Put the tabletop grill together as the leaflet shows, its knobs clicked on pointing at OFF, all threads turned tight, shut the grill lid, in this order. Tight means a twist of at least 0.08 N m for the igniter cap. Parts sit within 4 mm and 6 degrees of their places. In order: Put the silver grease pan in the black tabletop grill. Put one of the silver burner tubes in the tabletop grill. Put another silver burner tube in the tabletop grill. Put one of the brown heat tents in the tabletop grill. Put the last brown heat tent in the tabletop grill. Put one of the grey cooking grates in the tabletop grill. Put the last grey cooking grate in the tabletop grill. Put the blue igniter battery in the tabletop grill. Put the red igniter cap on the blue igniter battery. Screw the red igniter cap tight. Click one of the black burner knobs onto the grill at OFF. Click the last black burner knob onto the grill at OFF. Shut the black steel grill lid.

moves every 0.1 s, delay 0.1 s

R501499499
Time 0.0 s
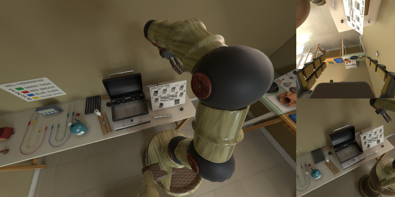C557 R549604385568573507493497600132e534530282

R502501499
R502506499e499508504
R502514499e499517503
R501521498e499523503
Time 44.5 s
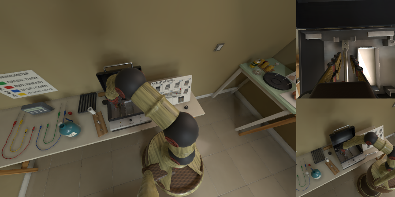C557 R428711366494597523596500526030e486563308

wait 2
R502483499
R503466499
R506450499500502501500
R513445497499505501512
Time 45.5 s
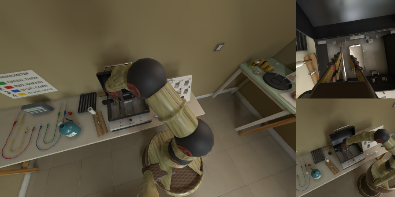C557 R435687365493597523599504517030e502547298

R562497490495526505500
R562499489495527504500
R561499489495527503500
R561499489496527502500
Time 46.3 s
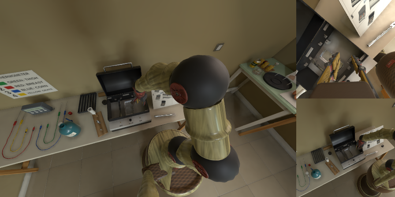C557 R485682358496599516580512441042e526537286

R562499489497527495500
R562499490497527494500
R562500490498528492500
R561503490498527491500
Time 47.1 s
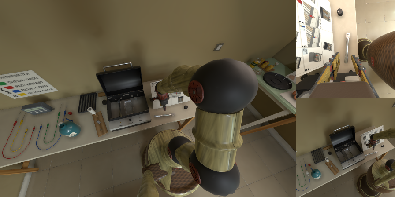C557 R533688351519598504520501402042e535538285

R511552498501505496500
R505547498
R502536498
R501525498
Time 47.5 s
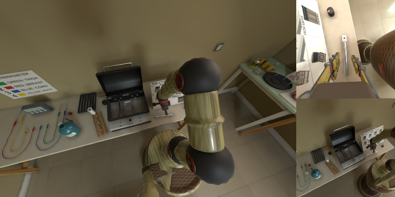C557 R539707349524597502510499401042e532549301

R500513499
hold
hold
hold
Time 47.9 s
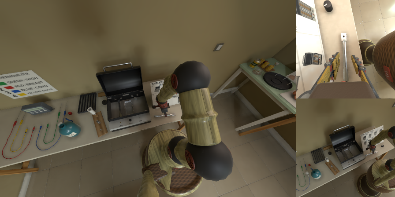C557 R539717349524597502510500401042e532554305

R501514501
R501528503
R501531502
R501522502500499500500
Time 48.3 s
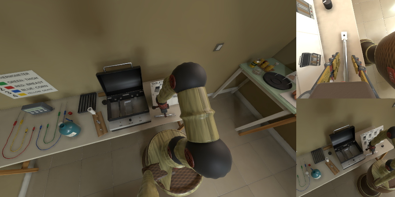C557 R539723350524597502510500401042e531559310

R501512499
hold
hold
R501498500500500500460
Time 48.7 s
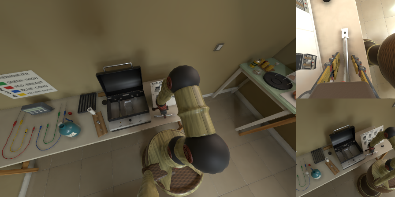C557 R539729350524597502511499401042e530564312

R501499500500500500460
R501499500500500500460
hold
hold
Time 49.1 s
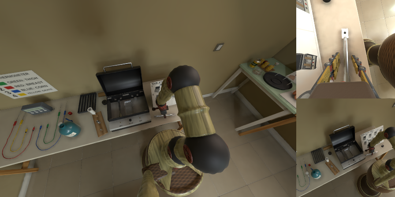C557 R539729350524597502511500401042e530564312

hold
R500498499500500500464
hold
hold
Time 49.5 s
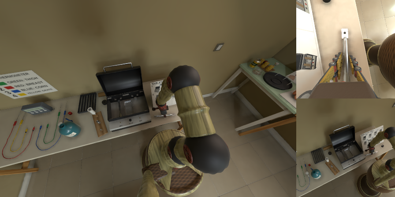C557 R539729350524597502511499401020e530564312

hold
hold
R501499499
hold
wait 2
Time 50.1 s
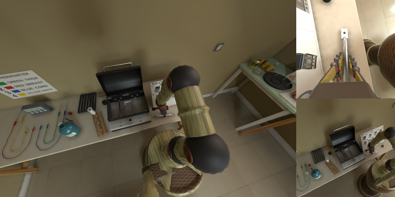C557 R539729350524597502511500401017e530564312

hold
R501483499
R501465499
R500448500
R500440498
R498435500499498501500
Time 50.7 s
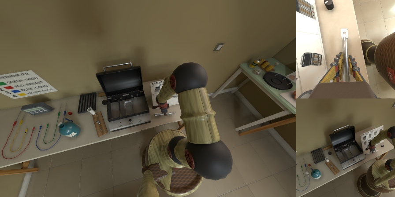C557 R539717350524597503511500401017e532555305

R494436500498495501500
R484440502498489502500
R474447503497481502500
R464464504497473503500
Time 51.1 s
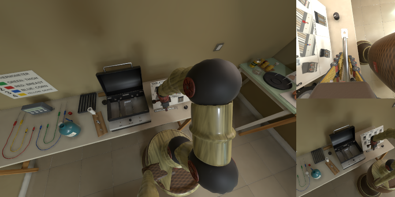C557 R536691351522597505520500402017e534540287

R457481506497468504500
R453493507497466504500
R452497508498465504500
R453498508499465504500
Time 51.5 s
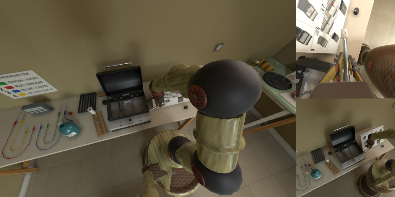C557 R522681353517598509554498416017e533535282

R453497509500465503500
R453498510501465503500
R452499512502464502500
R452499515503464502500
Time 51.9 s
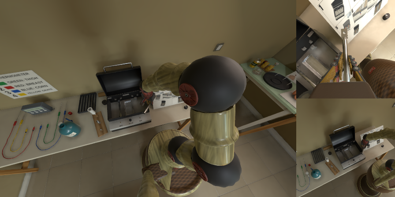C557 R499681357508599515591500458017e529536284

R452500516504465501500
R455500517504468501500
R460501516504472500500
R472505512503480500500
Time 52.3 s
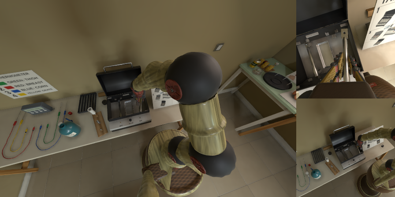C557 R479682363499598521600500505017e522537290

R484509507503488501500
R493507503502494501500
hold
hold
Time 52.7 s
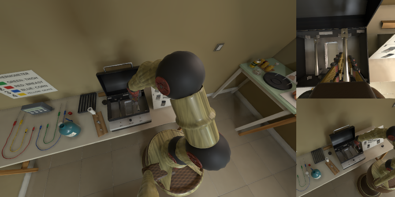C557 R471685366494597524597499526017e518540294

hold
R502501501
R502503503500500501500
R502504502
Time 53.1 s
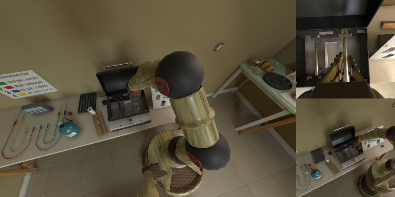C557 R471685367494597524597500526017e517540295

R502504501
R501506500
R501510499
R501517499
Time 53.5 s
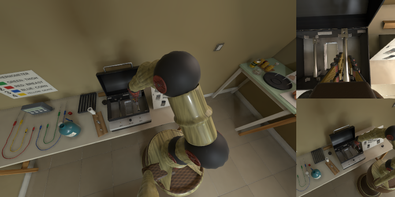C557 R471688368493597524597500526017e517541296

R502524499
R501529500
R501531499
R502528499
